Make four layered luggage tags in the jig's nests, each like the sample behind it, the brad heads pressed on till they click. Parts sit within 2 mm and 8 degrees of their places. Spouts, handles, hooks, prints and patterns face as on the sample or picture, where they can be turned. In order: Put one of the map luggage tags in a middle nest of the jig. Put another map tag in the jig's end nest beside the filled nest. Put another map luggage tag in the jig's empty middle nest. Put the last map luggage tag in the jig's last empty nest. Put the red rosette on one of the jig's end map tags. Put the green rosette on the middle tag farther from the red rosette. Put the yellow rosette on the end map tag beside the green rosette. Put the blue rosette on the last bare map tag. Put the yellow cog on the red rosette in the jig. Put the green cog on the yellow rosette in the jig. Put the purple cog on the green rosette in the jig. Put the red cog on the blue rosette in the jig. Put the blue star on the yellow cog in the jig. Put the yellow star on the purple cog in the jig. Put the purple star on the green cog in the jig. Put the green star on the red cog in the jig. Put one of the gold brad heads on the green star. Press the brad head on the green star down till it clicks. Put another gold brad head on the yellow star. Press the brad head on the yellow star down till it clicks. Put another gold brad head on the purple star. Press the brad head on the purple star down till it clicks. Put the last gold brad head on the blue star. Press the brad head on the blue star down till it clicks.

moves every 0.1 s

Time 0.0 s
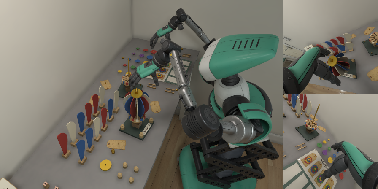C543 R534689568500600501400500496096t515488623i521606624m504606625r487607622l472604602e619699579 L506671454500600500600500505096t515512623i521394624m504394625r487393622l472396602e551645374

hold
Rm500498500
Ri498500500m500481499r500489501l500498501
Ri496500500m500456485r500458494l502476507
Ri495500500m502446462r502437467l506446496
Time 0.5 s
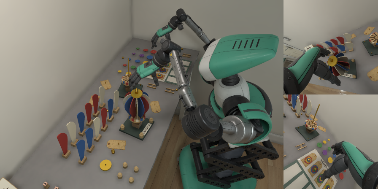C543 R534689568500600501400500496085t515488623i518605624m504570616r487574619l473587608e619699579 L506671454500600500600500505096t515512623i521394624m504394625r487393622l472396602e551645374

Rm502461457r503452448l507440467
Ri498500500m502484471l505464455
Rl501491466
Rm500499494l500501485
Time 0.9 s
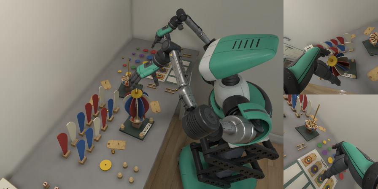C543 R534689568500600501400500496071t515488623i515605624m506543578r490540571l479538563e619699579 L506671454500600500600500505096t515512623i521394624m504394625r487393622l472396602e551645374

Rm500500495r500500498l500501496
R501498500r500500496l500501498 L501498500
R501494500r500501497e497499500 L501493500e498501501
R501488500500500501500r500500498e496495500 L502487500500500501500e497499502
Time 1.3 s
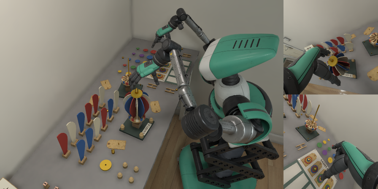C543 R534688569500600500400500496072t515488623i515606624m506543574r490540567l478539560e618699579 L506669454500600500600500504096t515512623i521394624m504394625r487393622l472396602e551645374

R501482500r500500499e497488500 L502482500e498494503
R502479500e499482500 L502480500e501489503
R502476499e499478501 L502476500e502485504
R501473499e497477501 L501473500e502484505
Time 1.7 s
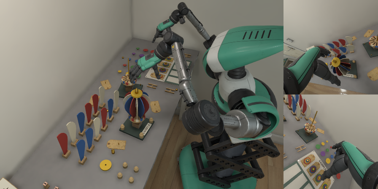C543 R535678568500600501400500496072t515488623i515606624m506543574r490540566l478539560e617692579 L507659454499600500600501504096t515512623i521394624m504394625r487393622l472396602e551641375

R500472500e497475501 L500472499e503483505
R500473500e500474501 L500474499e504481504
R500477500e503475501 L500477499e505480503
R500479499e504477500 L500479500e505482503
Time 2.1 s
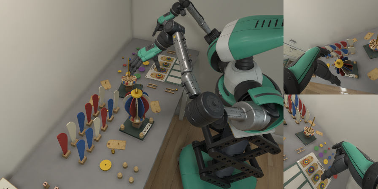C543 R535669569500600501400500496072t515488623i515606624m506543574r490540566l478539560e616681580 L507650454500600500600500504096t515512623i521394624m504394625r487393622l472396602e552634377

R500478500e503477500 L499478500e505481503
R500476500e502475500 L500476500e505480503
R500476500e503475500 L500476500e505480503
R500476500e503475500 L500477500e505480503
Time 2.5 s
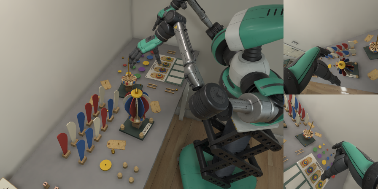C543 R535658569500600501400500496072t515488623i515606624m506543574r490540566l478539560e617671580 L507639454500600500600500504096t515512623i521394624m504394625r487393622l472396602e554626378

R500476500e503475500 L500477500e505480503
R499477499e502475500 L500477500e504480503
R499477499e502475500 L500477500e504481503
R499475500e501474501 L499476499e504480504
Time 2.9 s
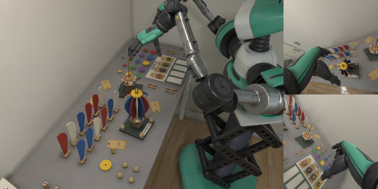C543 R535649568500600501400500496072t515488623i515606624m506543574r490540566l478539560e618661580 L507630454500600500600500504096t515512623i521394624m504394625r487393622l472396602e556618380

R500478500e502477500 L499480499e503483503
R500479500e501478500 L499479500e503483504
R500479500e501478500 L499478500e503483504
R500480500e501480500 L500480500e502484503
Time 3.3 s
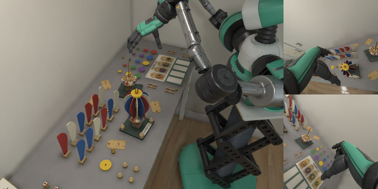C543 R535641569500600501400500496072t515488623i515606624m506543574r490540566l478539560e618651580 L507622454500600500600500504096t515512623i521394624m504394625r487393622l472396602e558610381

R500480499e500480499 L500481499e502485503
R500478499e500478499 L500479499e502483504
R499477500e499477500 L500477500e502482504
R500480500e499480499 L500481500e501485505
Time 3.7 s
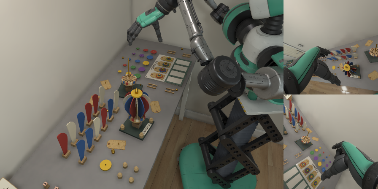C543 R535631568500600501400500496072t515488623i515606624m506543574r490540566l478539560e618642580 L507612454499600500600501504096t515512623i521394624m504394625r487393622l472396602e558604382

R500482500e499482499 L499483500500500499500e500487504
R499484500e499484498 L499484500e500489504
R499487500e499487497 L499488499e500492503
R500492500e497493497 L500492500e499498503
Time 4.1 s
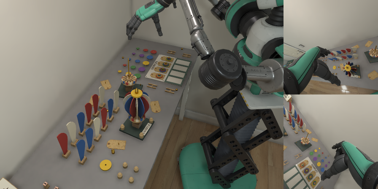C543 R534625569500600500400500496072t515488623i515606624m506543574r490540566l478539560e618636579 L506607454500600500600500504096t515512623i521394624m504394625r487393622l472396602e559599384

R500497499e496499498 L500497500e497503504
R500500500500500499500e496503499
Re497500500
hold
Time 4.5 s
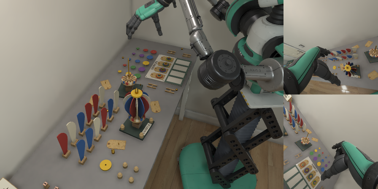C543 R534625569501600500400501496072t515488623i515606624m506543574r490540566l478539560e617636579 L506607454500600500600500504096t515512623i521394624m504394625r487393622l472396602e558600385

hold
hold
B502502500
B508507502
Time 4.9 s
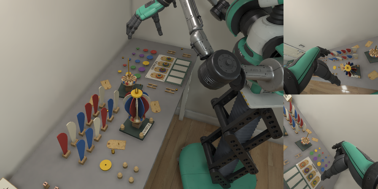C543 R534625568501600500400501496072t515488623i515606624m506543574r490540566l478539560e617636578 L506606454500600500600500504096t515512623i521394624m504394625r487393622l472396602e558600384

R499499499 B516514503
B524522505
B531528506
B536533507
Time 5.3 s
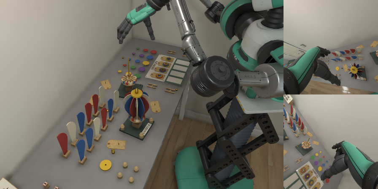C543 R523625557501600500400501495072t515488623i515606624m506543574r490540566l478539560e607636570 L497606443500600500600500506096t515512623i521394624m504394625r487393622l472396602e551600375

B539536507
B541537508
B540536508
B538534508
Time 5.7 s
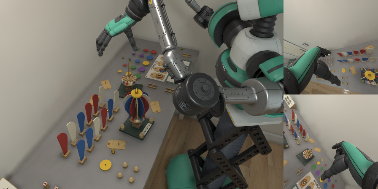C543 R504625539501600501400501493072t515488623i515606624m506543574r490540566l478539560e589636554 L481606423500600500600500508096t515512623i521394624m504394625r487393622l472396602e537600358

B534531507
B529526506
L502499501 B521520504
B513512502
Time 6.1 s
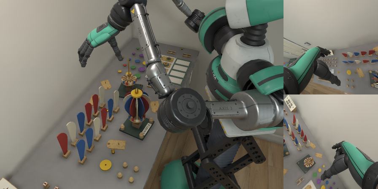C543 R492625526501600501400501491072t515488623i515606624m506543574r490540566l478539560e576636542 L470607410501600501600499509096t515512623i521394624m504394625r487393622l472396602e527600345

B506505501
hold
B500500500
B501501500
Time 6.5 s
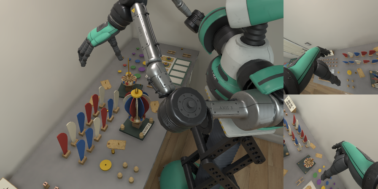C543 R493625527501600500400501491072t515488623i515606624m506543574r490540566l478539560e574636540 L471606411500600500600500509096t515512623i521394624m504394625r487393622l472396602e526600343

B503503501
B504504501
B505504501
B505504501
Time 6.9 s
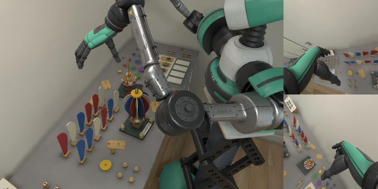C543 R490625524501600501400501491072t515488623i515606624m506543574r490540566l478539560e572636539 L469607408500600500600500510096t515512623i521394624m504394625r487393622l472396602e525600342

B505505501
B505505501
B506506501
B507506501
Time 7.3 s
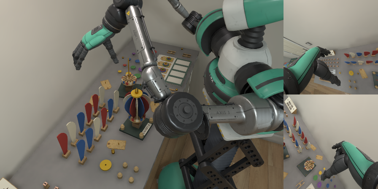C543 R488625522501600500400501490072t515488623i515606624m506543574r490540566l478539560e570636537 L467606406500600500599500510096t515512623i521394624m504394625r487393622l472396602e523600339

B508507501
B508507502
B508507502
B508507502
